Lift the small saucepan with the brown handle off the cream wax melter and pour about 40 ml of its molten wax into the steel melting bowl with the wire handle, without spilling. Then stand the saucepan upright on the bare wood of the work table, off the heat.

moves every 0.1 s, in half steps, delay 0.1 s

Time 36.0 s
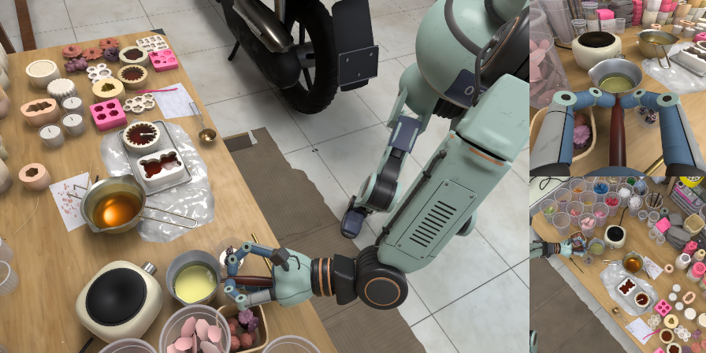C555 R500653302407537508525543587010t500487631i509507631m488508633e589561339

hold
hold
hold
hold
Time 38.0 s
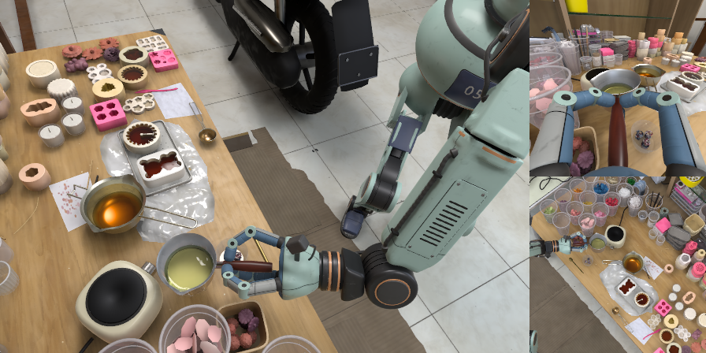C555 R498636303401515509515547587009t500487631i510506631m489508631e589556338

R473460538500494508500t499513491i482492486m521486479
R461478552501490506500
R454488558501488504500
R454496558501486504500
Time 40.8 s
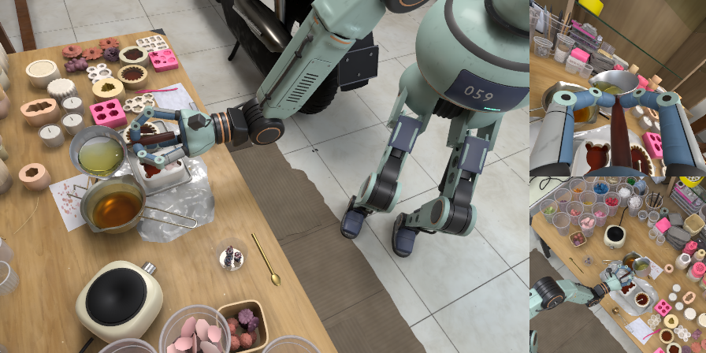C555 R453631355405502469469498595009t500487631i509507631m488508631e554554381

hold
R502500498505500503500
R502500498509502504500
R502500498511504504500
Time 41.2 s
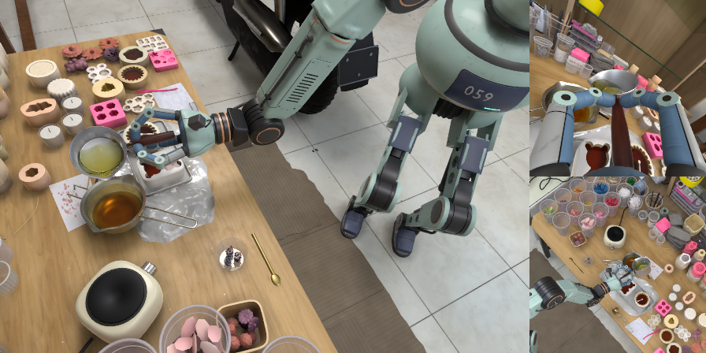C555 R453631355405502469469496595009t500487631i509507631m488508631e554554381

R502500498513504502500
R502500498511504502500
R501498496509504502500
R501498496508504500500
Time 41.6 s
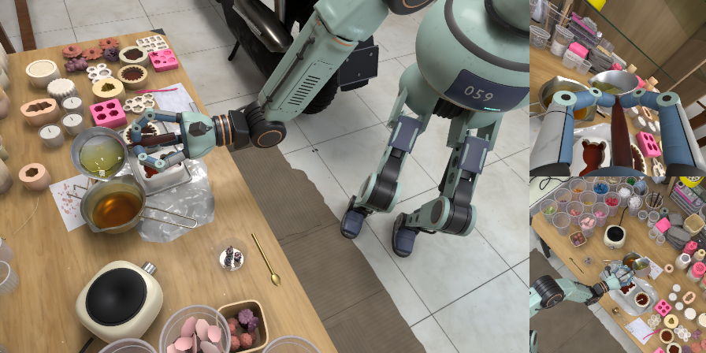C555 R453631355404502472472487595009t500487631i509507631m488508631e554554379

R500498498506502501500
hold
R500500500
hold
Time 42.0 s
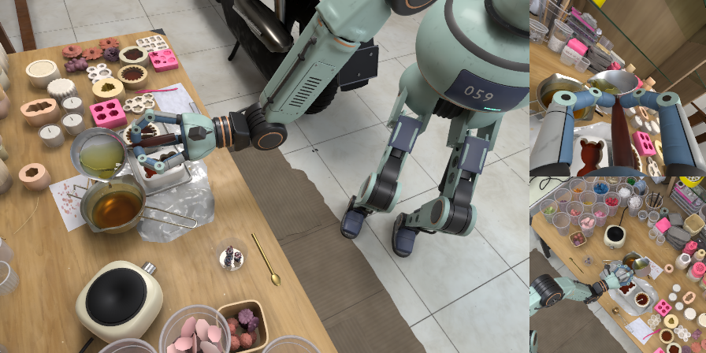C555 R453631354404503474474483595009t500487631i509507631m488508631e554553378

Rt499513491i483491487m519486482
Rt499513491
Rt499513490
hold
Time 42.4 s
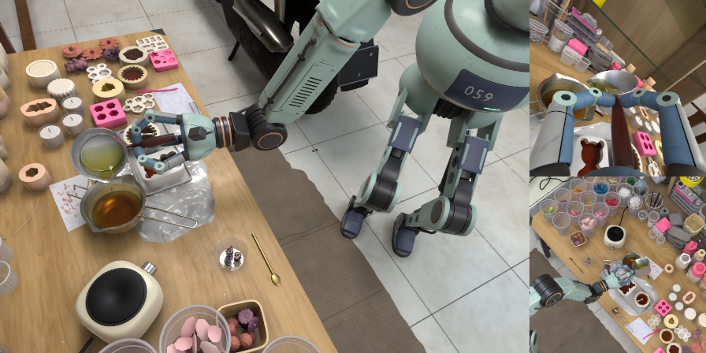C555 R453631354404503474474483595009t500487631i509507632m488508631e555553378

hold
hold
hold
hold
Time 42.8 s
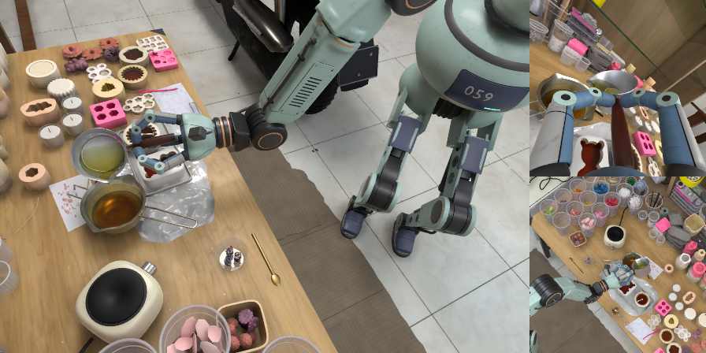C555 R453631354404503474474483595009t500487631i509506632m488507631e555553378

R500498498505500503500
R502496498509500504500
R502496498507500503500
hold
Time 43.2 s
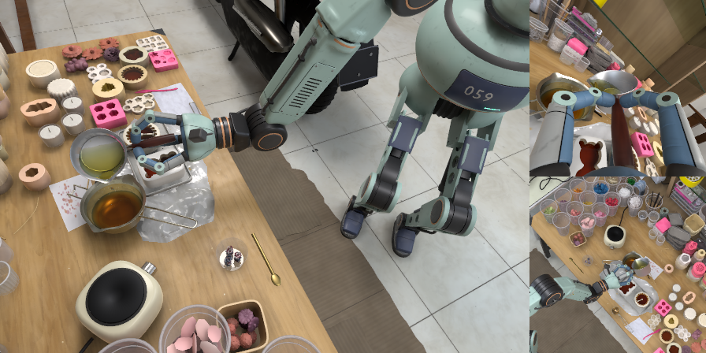C555 R453631354404503474474479594009t500487631i509506632m488507631e555553378

hold
hold
hold
hold
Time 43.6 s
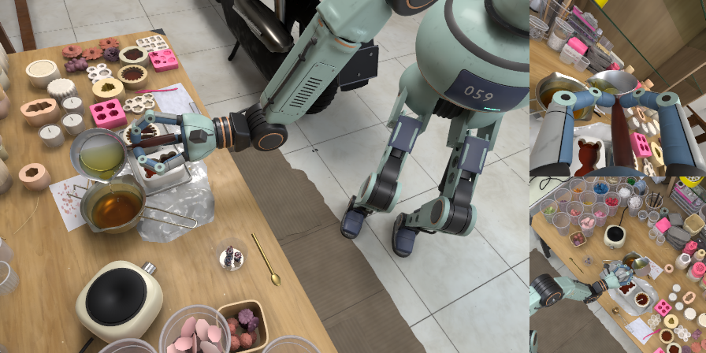C555 R453631354404502474474478594009t500487631i509506632m488507631e555553378

R500498502496500499500
R499498504489500496500
R499496504482500493500
R501496504476502490500t499514490i484491486
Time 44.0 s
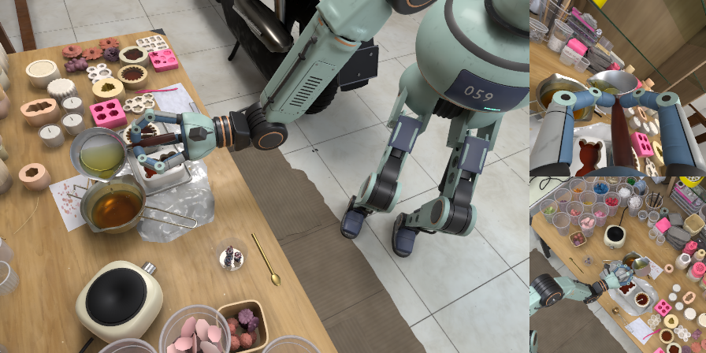C555 R453630354404503474474482595009t500487631i509506632m488507631e555552378

R502496502471502489500
R504494499471502487500
R506492497471502487500
R507490493471502489500
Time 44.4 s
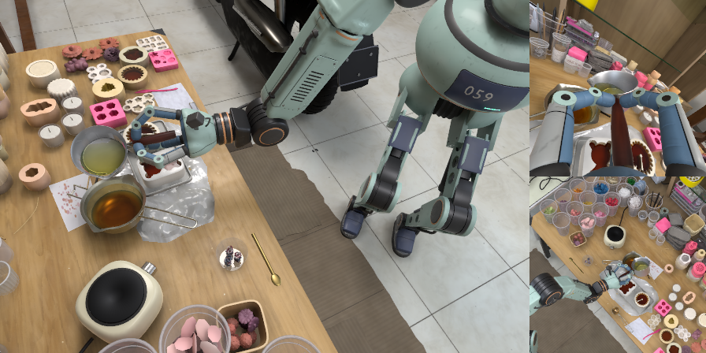C555 R453630355404506474474504597009t500487631i509506632m488507631e554549378

R512490488471504489500
R517488482473506489500
R527488470474508491500
R538490456474512491500
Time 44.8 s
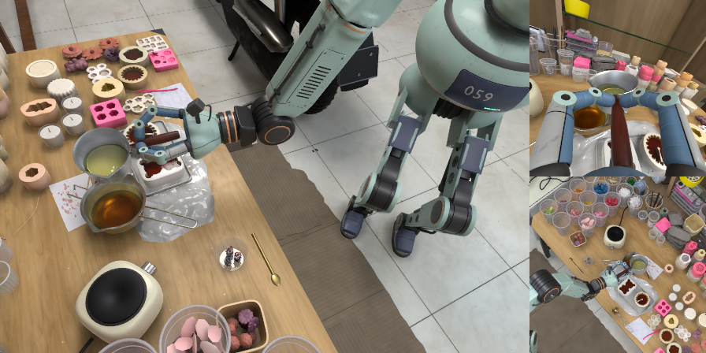C555 R456627352404509475479527594009t500487631i509506632m488507631e556544375

R549494446480514492500t499514489
R552496439487514494500t499514490
R555498437491516498500t499514490
R555498435494516499500t499514490
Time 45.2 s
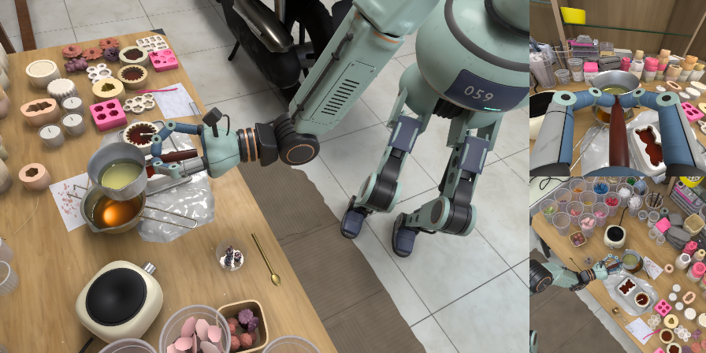C555 R466626341402512483490543590009t500487631i509506631m488507631e562540364

R555500437496516499500t499514490i485491487
R553502437496516499500t499514489
R553502435498516498500t499514489
R553502435498516498500t499514489
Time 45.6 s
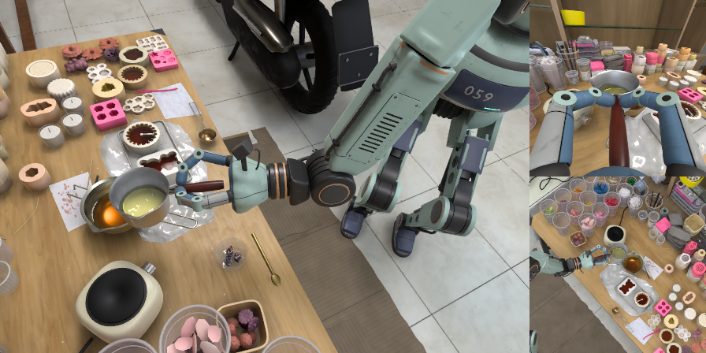C555 R478626327401513494501546589009t500487631i509506631m488507631e572540352

R555502435500516498500t499514489
R555506435500516498500t499514489
R553510435500516500500t499514489
R548518440500516500500t499514489
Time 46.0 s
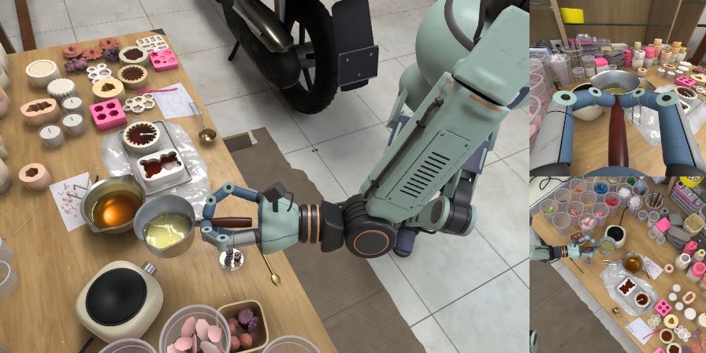C555 R490627313401514507513547587009t500487631i509506631m488507631e583544342

R536538454500510500500t499514489
R523556471500504500500t499514489
R512558486t499514489
R503552495500500498500t499514489
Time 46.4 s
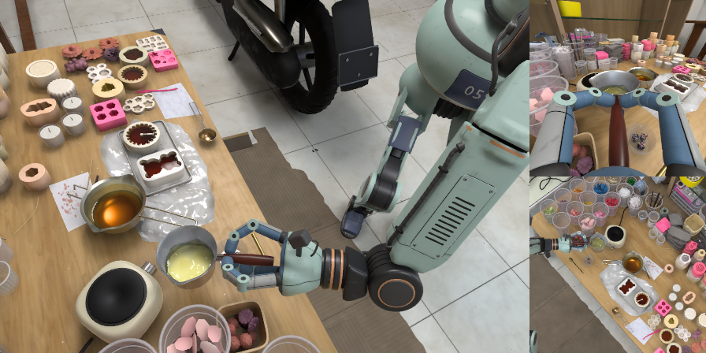C555 R498635303402515515520547586009t500487631i509506631m488507631e590557338

R500544500t499514489
R498540500t499514489
R498534500500498500500t499514489
R500528500t499514489
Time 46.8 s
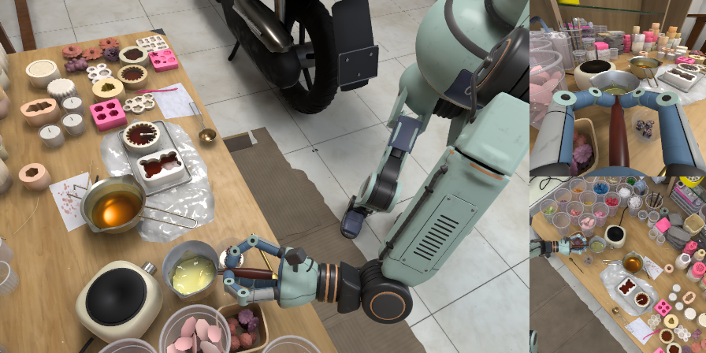C555 R499646303402516515521547586009t500487631i509506631m488507631e591570340

R500524500t499514489
R502520500500500498500t499514489
R502514500499500492500t499514489
R502506500499498486500t499514489
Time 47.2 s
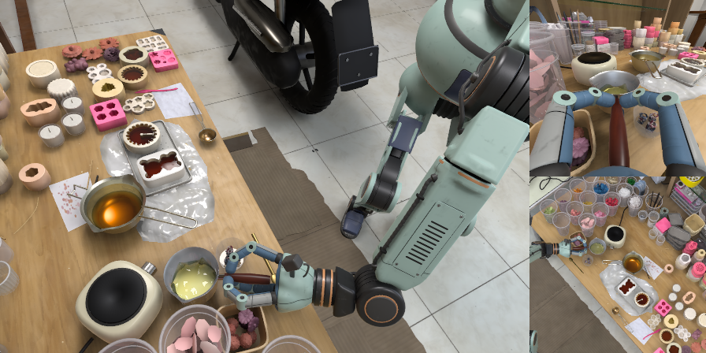C555 R499651303403517515521546586009t500487631i509506631m488507631e592576342

R502502500499500482500t499514489m520486482
R502504500499500482500t499514489i485491488
R502506500501500482500t499514489m521486480
R502504502499500482500t499514489m521485479
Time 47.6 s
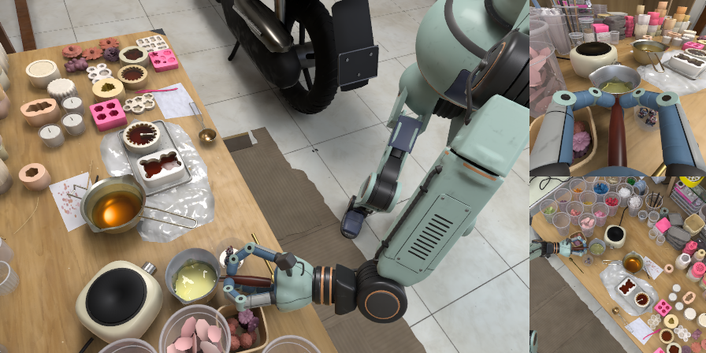C555 R499653302405528514526545586010t500487631i509506631m488507632e591569340

R502502502499500486500t499514489
R500502500500500490500t499514489
R500502500t499514489i486491488
Rt499514490
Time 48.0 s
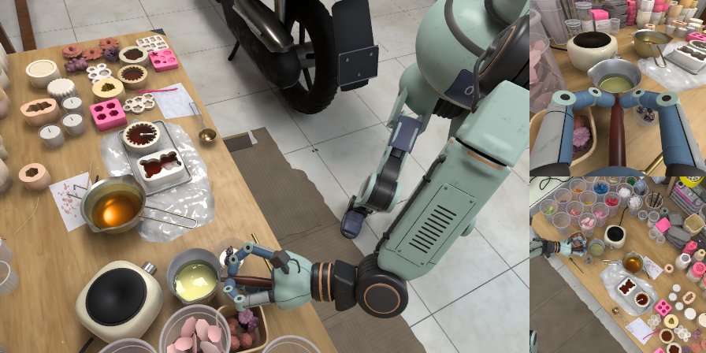C555 R500653303408537514530542586010t500487631i509506631m487507633e589564339

Rt499514490i486491489m522485478
Rt499514490
Rt499514490
Rt499514490
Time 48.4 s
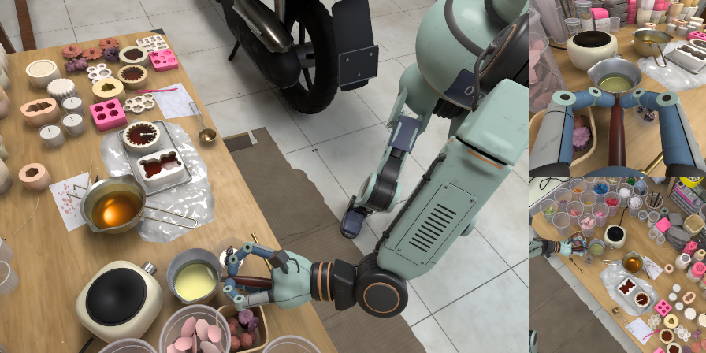C555 R500653303408538514530542586010t500487631i509506631m487507633e589563339

Rt499514490
Rt499514490m522485477
Rt499514490
Rt499514490
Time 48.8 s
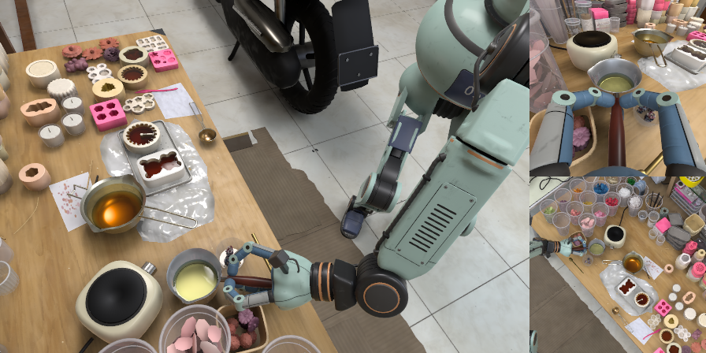C555 R500653303408537514530542586010t500487631i509506631m488507633e589563339

Rt499514490
Rt499514490
Rt499514491i486491490
Rt499514491
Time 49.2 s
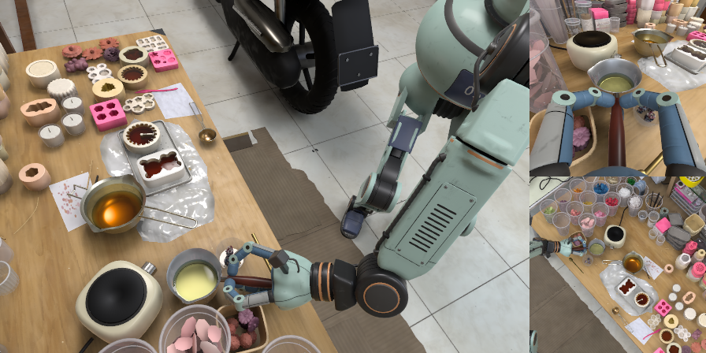C555 R500653303408537514530542586010t500487631i509506631m488507633e589563339

Rt499514491
Rt499514490m522485476
Rt499514490
Rt499514490
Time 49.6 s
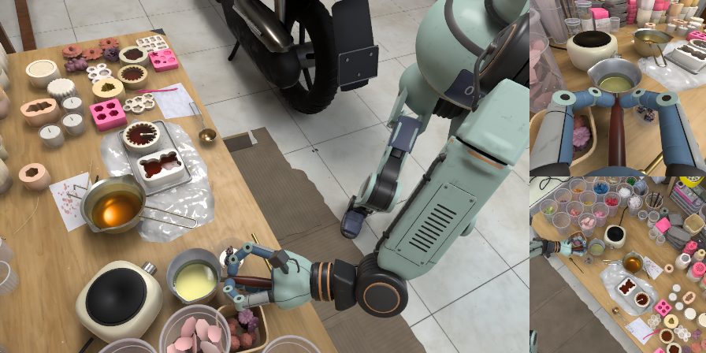C555 R500653303408537514530542586010t500487631i509506631m488507633e589563339

Rt499514490
Rt499514490i487491490
Rt499514490
Rt499514490
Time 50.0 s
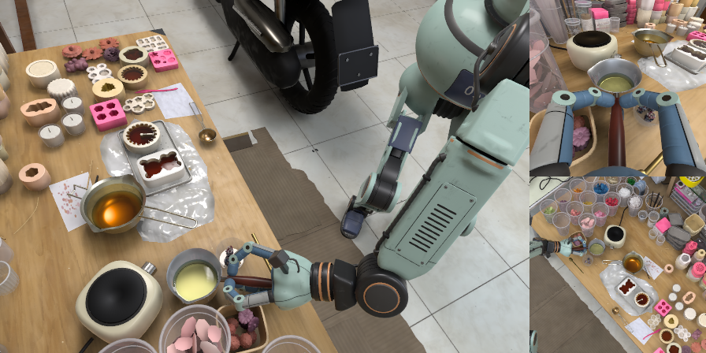C555 R500653303408537514530542586010t500487631i509506631m488507632e589563339

Rt499514491
Rt499514491
Rt499514490
Rt499514490m522485475
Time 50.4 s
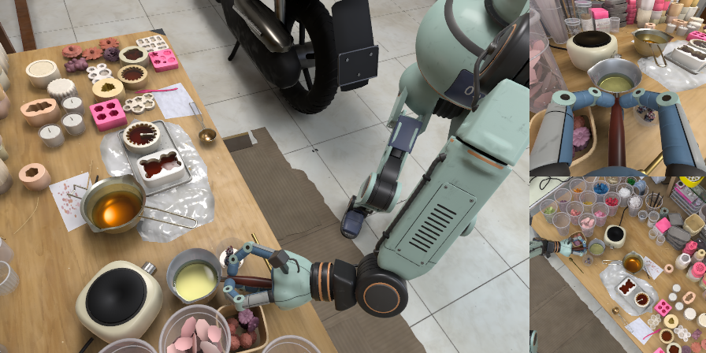C555 R500653303408537514530542586010t500487631i509506631m488507632e589563339

Rt499514490
Rt499514491i487492491
Rt499514491
Rt499514491
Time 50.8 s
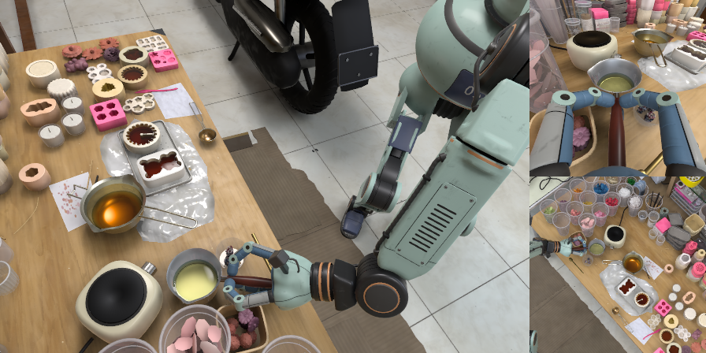C555 R500653303408537514530542586010t500487631i509506631m488507632e589563339

Rt499514490
Rt499514490
Rt499514491
Rt499514491
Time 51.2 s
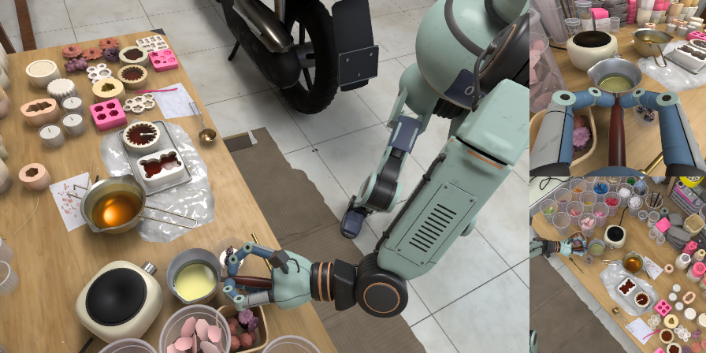C555 R500653303408537514530542586010t500487631i509506631m488507632e589563339

Rt499514491
Rt499514491
Rt499514491
Rt499514490
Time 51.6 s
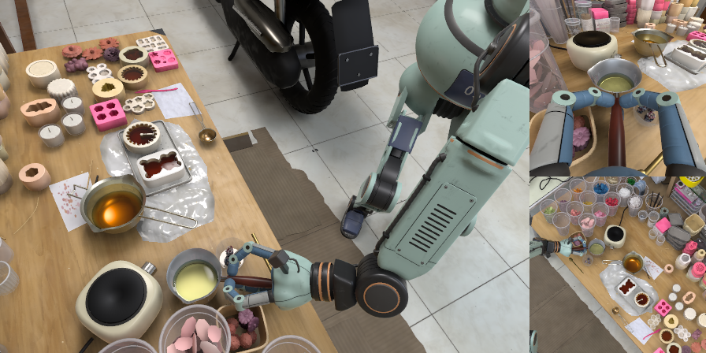C555 R500653303408537514530542586010t500487631i509506631m488507632e589563339

Rt499514490m522485474
Rt499514491
Rt499514491i488492492
R500502500t499514491m522485475
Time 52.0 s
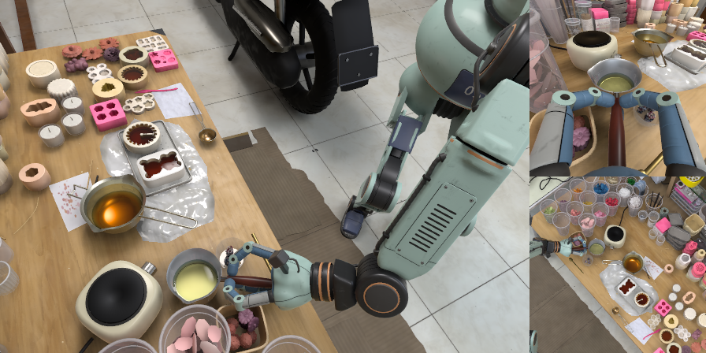C555 R500653303408537514530542586010t500487631i509506631m488507632e589563339

Rt499514491
R500504500t499508495i492495495m515489486
Rt500501499i498499499m503498498
Rt500498500i501501500m499501500
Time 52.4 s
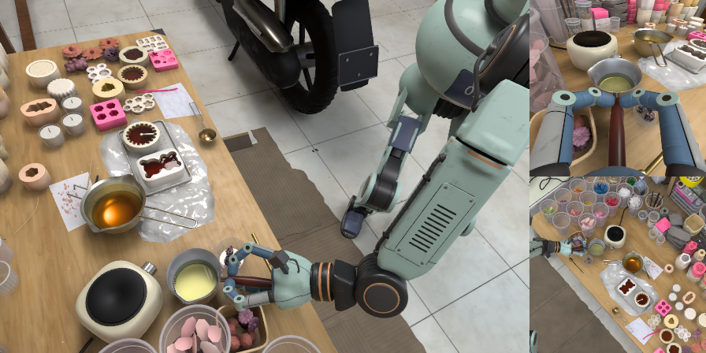C555 R500654303408537514530542586010t500486631i509506631m488507632e589564340

Rt500496500i503502500m497502499
Rt500492500i509505500m494504499
Rt500488502i513507501m491505499
Rt500493501i510505501m493504500
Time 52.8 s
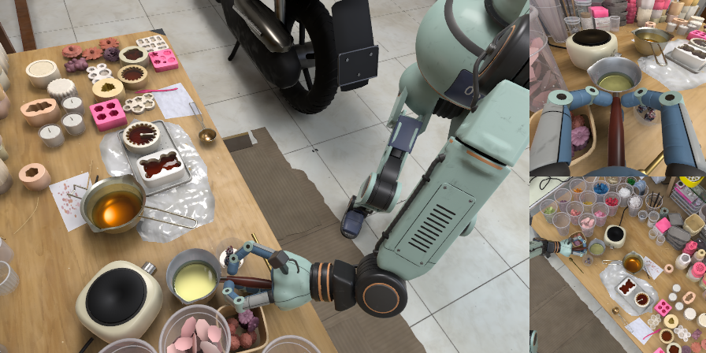C555 R500654303409538514530542586018t500482631i513508631m484509633e589564340

Rt500497501i505502501m497502500
hold
hold
R502498500t500499500i501501500m499501500
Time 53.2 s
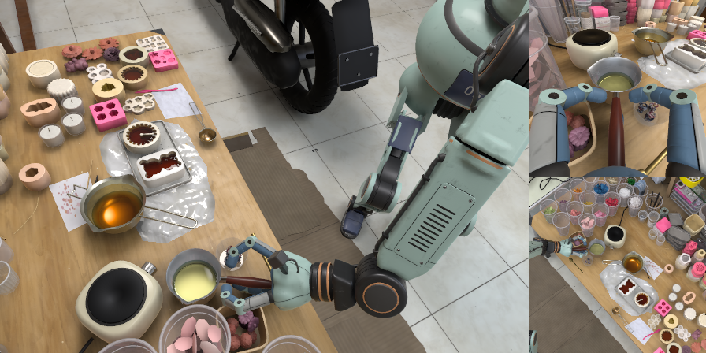C555 R500654303409538514530542586035t500475632i522512632m478513632e589564340

R508498499
R520498496
R534496496
R548494495
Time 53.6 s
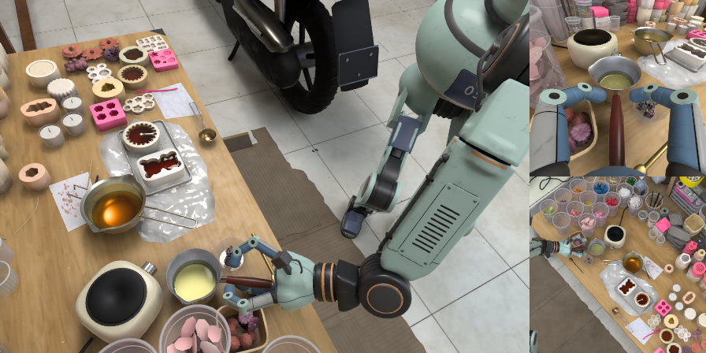C555 R502654302409538514530542586037t500474632i523513632m477513633e590562339

R558492493
R562490494
R562486492
R560478493500502500500
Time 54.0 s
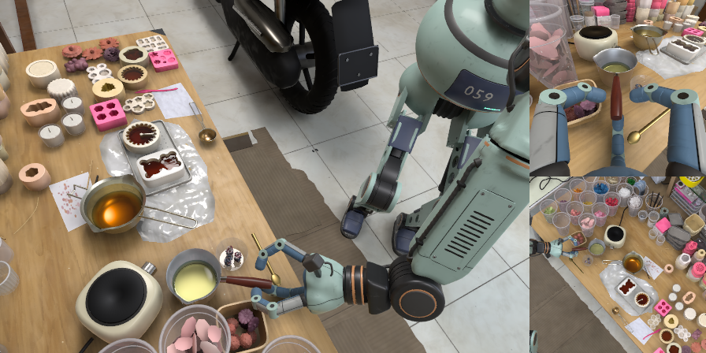C555 R514652301408538513530542586037t500474632i523513632m477514633e596556334

R552466494
R542458496
R534456496
R526462497
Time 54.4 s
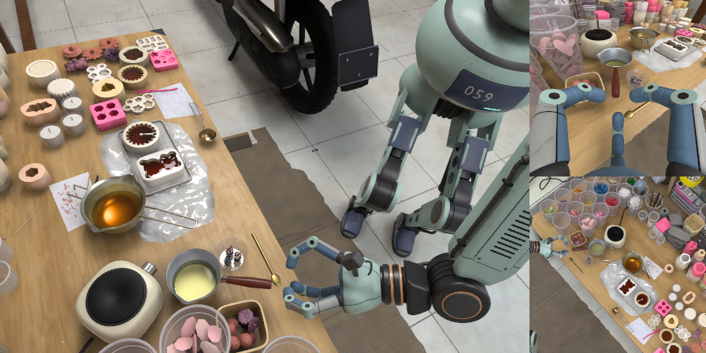C555 R525645300408538514530542586037t500474632i523513632m477514633e601546331

R516474499
R508486499
hold
R502500500
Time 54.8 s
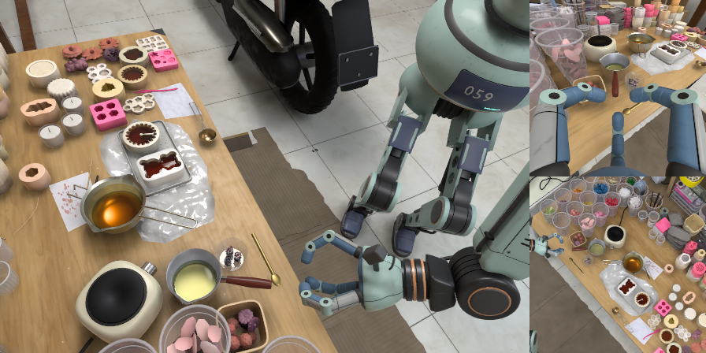C555 R529639299409538514530542585037t500474632i523513632m477514633e604540330

hold
hold
hold
hold
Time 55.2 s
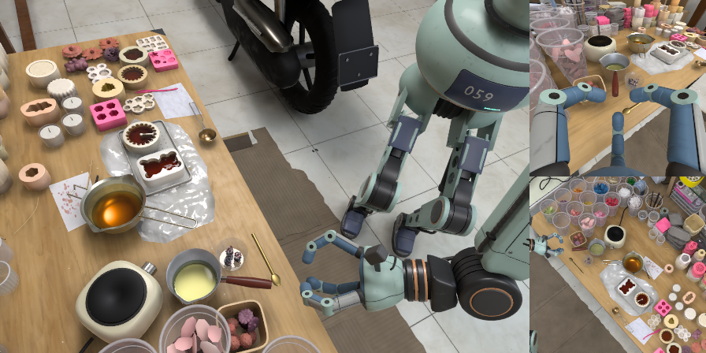C555 R530639299409538514531542585037t500474632i523513632m477514633e604539330

hold
hold
hold
hold
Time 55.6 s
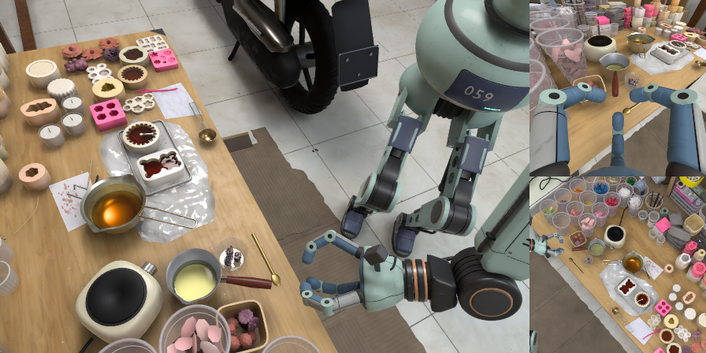C555 R530639299409538514531542585037t500474632i523513632m477514633e604540330

hold
hold
hold
hold
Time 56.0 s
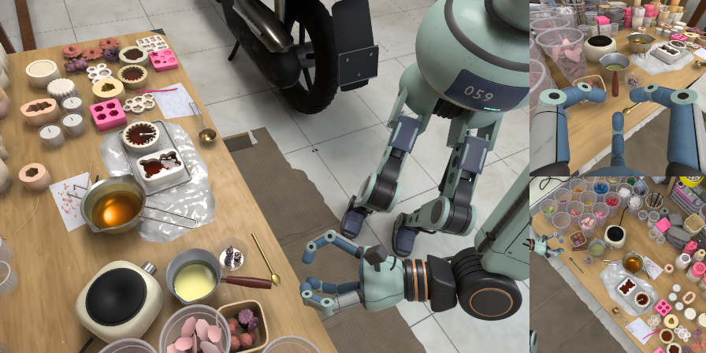C555 R530639299409538514531542585037t500474632i523513632m477514633e604540330

hold
hold
hold
hold
